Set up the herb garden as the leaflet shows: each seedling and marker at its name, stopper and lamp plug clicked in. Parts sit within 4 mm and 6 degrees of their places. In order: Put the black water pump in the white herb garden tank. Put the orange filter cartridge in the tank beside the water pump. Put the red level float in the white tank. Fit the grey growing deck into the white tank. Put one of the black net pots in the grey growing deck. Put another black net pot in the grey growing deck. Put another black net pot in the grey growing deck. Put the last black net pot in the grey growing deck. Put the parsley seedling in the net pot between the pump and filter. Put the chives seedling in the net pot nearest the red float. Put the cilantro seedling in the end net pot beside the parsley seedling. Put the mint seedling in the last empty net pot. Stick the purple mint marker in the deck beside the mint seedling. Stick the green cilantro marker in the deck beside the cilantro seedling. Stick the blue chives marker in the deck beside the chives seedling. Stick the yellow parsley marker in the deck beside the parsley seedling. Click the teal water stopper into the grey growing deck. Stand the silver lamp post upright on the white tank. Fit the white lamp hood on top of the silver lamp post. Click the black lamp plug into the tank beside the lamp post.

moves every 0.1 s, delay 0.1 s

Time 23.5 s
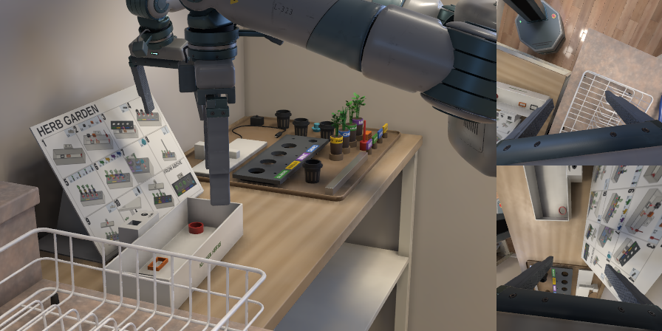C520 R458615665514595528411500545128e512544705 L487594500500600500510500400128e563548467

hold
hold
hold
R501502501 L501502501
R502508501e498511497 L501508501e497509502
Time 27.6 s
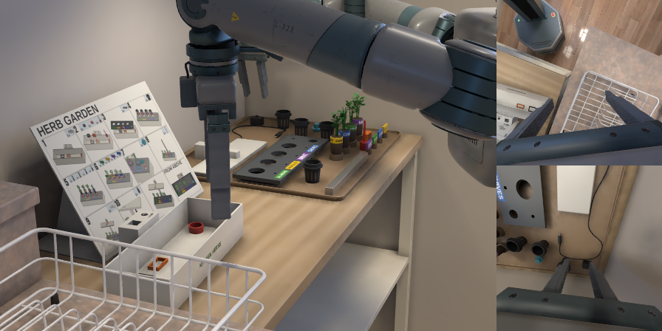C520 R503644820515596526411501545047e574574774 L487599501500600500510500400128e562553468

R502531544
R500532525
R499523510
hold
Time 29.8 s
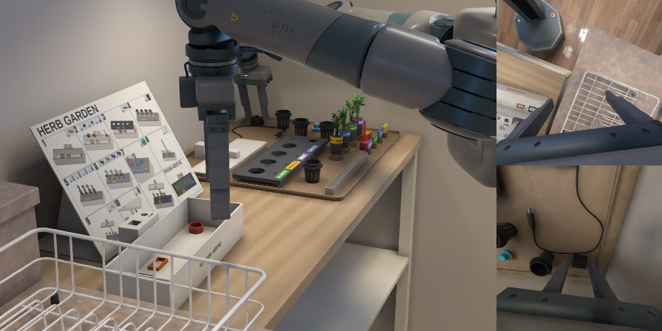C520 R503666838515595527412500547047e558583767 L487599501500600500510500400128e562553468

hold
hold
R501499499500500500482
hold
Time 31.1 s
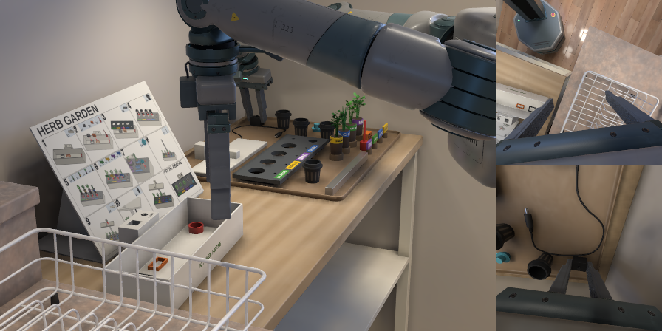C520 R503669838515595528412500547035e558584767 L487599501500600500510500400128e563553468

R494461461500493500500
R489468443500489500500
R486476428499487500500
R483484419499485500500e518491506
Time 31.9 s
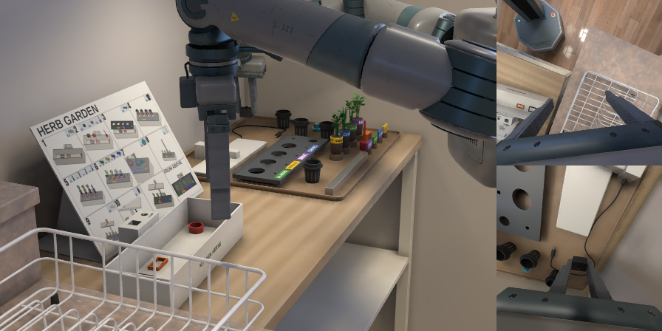C520 R495652801507595531403499524035e574575774 L487599501500600500510500400128e562554468

R482493412499484499500
R481493412499484499500e470489487
R482493412499484499500e466486484
R482493412499484499500e463483481
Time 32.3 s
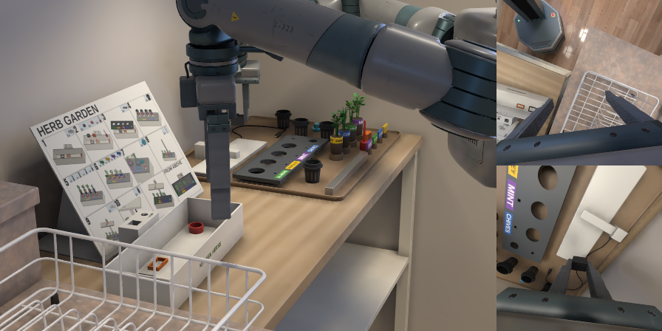C520 R489650776502595532400500508035e569572772 L487599501500600500510500400128e562553468

R482493412499484500500e458485477
R482494412499484500500e455484473
R482494413499484500500
R482494413499483499500
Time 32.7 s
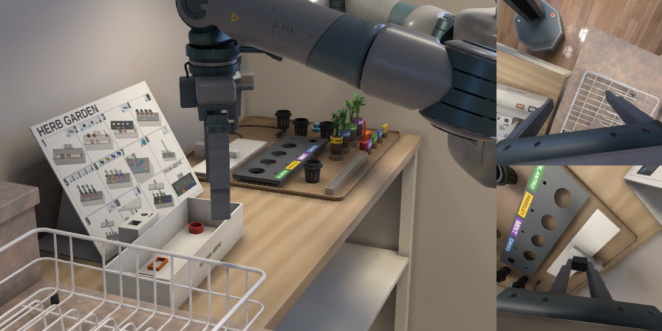C520 R482647744496595532401500488035e557567765 L487599501500600500510500400128e562553468

R482493413499483499500
R482493413499484500500e450485456
R482493413499484500500
R482492414499484500500
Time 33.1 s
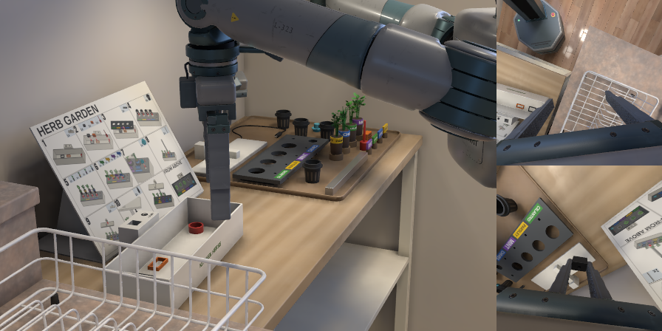C520 R476645715491595530405501469035e541563753 L487599501500600500510500400128e563553468

R482492414499483500500
R483492414499484500500e456491442
R483493413499484500500e458491438
R482493413499484500500
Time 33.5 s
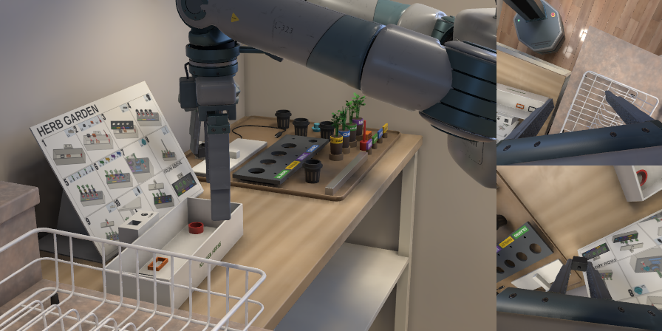C520 R470643690486595528411501454035e526559736 L487599501500600500510500400128e563554468

R482493413499484501500
R482493414500483501500
R482492414500483501500
R483493414500483500500e476500429
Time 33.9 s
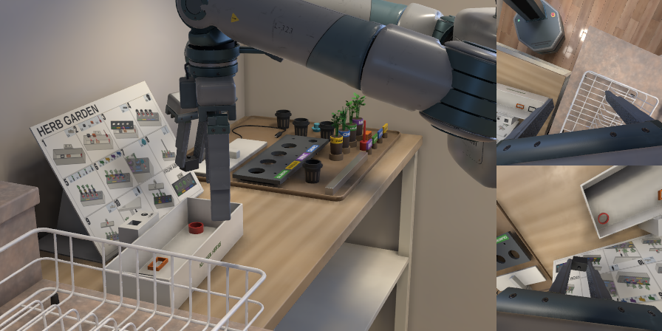C520 R463641658481595525422501437035e514556715 L487599500500600500510500400128e563553468

R483492414499484501500e480501428
R483492414499484501500e484502426
R482492414499484501500e488505426
R482492415499484501500
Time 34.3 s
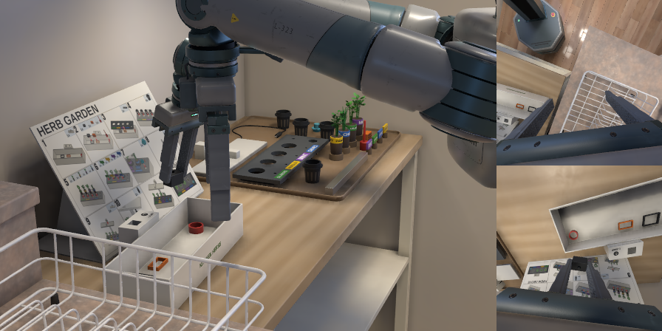C520 R457639629477595521435501424035e507556691 L487599500500600500510500400128e563553467

R482493415499484501500
R483494415499483501500
R483496416499483501500
R485505424500485501500
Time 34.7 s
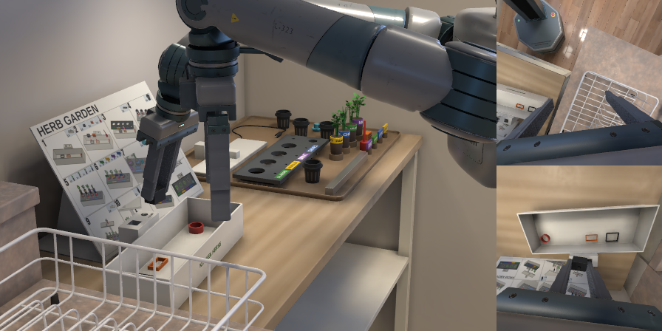C520 R451637600474595516450501413035e505559666 L487599500500600500510500400128e563553467

R487514436500488501500
R491524457500492502500
R495529478499495502500
R498523493
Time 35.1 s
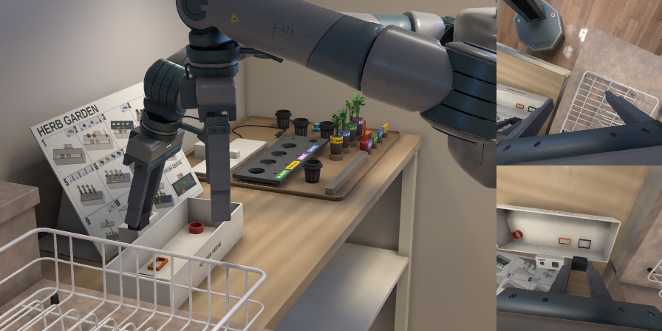C520 R446641577472595512464502407035e508566643 L487599500500600500510500400128e563553468

hold
R500503502
hold
hold
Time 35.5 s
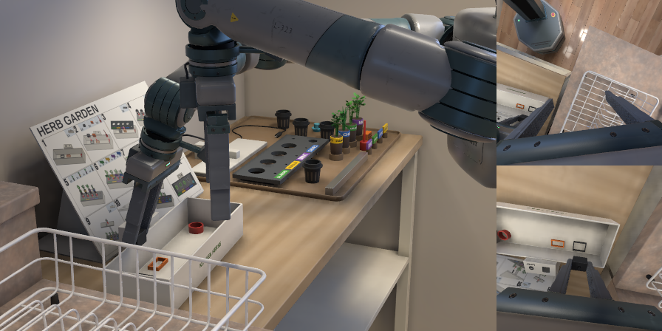C520 R445647575471595511466500406035e508569641 L487599501500600500510500400128e563553468

hold
hold
hold
R501499503
R501499504
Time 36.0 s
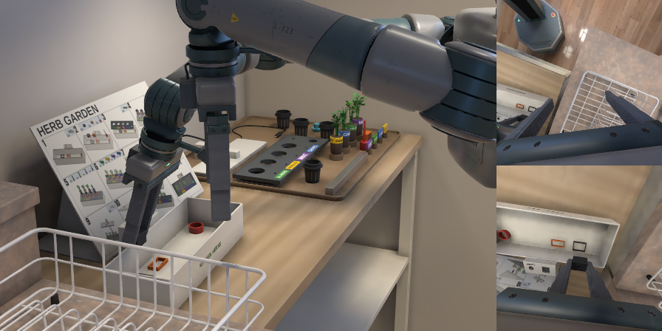C520 R445647575471595511466500406035e508570641 L487599500500600500510500400128e563553468

R501499504
hold
hold
hold
R504510502
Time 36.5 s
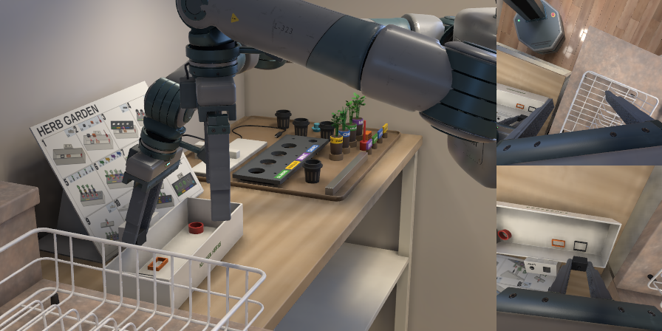C520 R445647576471595511466500406035e507570642 L487599500500600500510500400128e563553468

R506521501500499500500
R506532502
R503535501
R502534501
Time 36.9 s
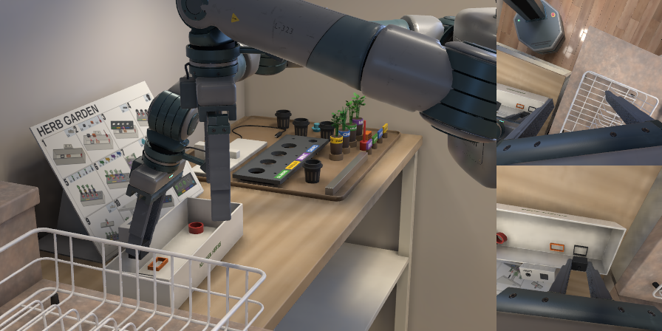C520 R446654576471595511466500406035e507572642 L487599500500600500510500400128e563553468

R501528501
R502518501
hold
hold
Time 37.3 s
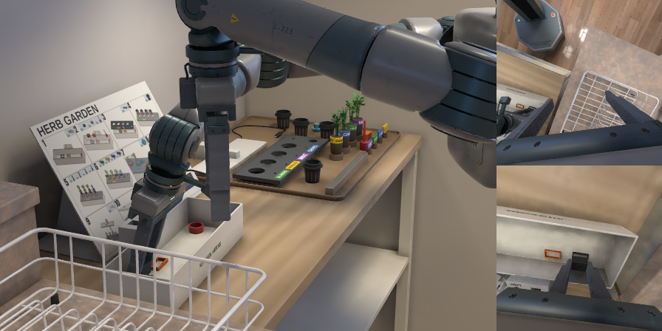C520 R446663576471595511467500406035e507579642 L487599500500600500510500400128e563553468

hold
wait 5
R501500500500500501500
R501502500
R501504500500501501500
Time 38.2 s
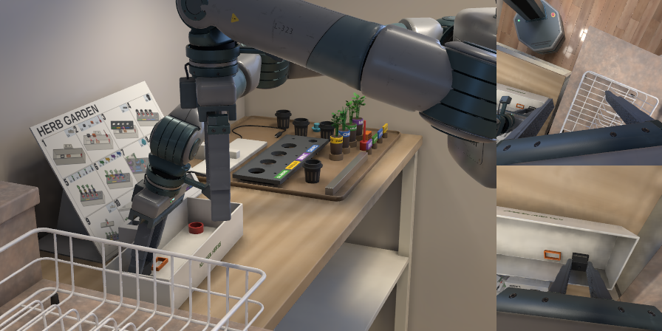C520 R447664576471595511467500406035e507579642 L487599500500600500510500400128e563553468

R501505501
R501505501
R502506501
R502504501
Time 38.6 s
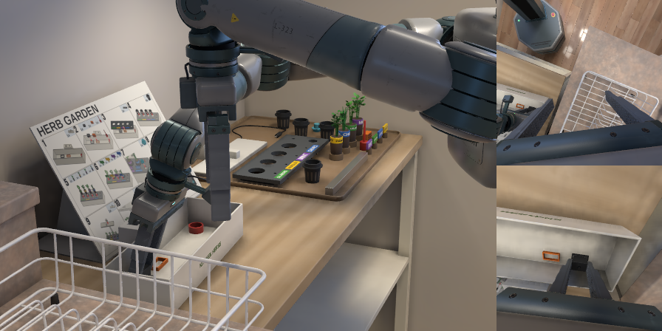C520 R446665576470595511466500406035e507580641 L487599500500600500510500400128e563553468

hold
hold
R502499501500500500510
R502499501500500500509
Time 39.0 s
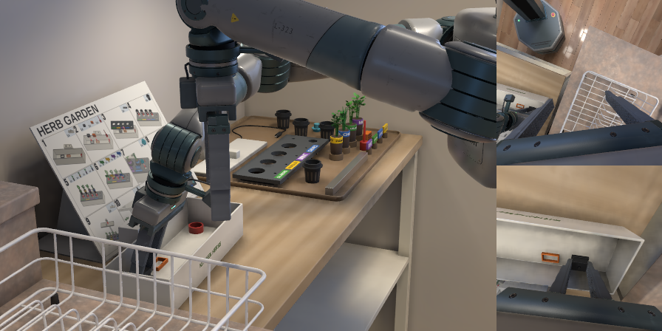C520 R446667576469595511466500406035e507581641 L487599500500600500510500400128e563553468

hold
hold
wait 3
R501483501
R501468501
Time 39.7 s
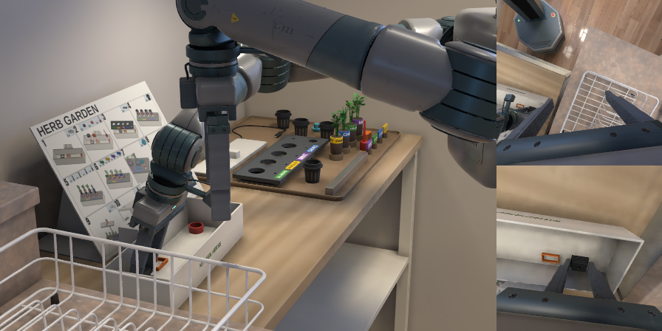C520 R447667576470595511466500406044e507581641 L487599500500600500510500400128e563553468

R501452502
R503448506499502500500
R506451518499507500500
R511459532498514500500
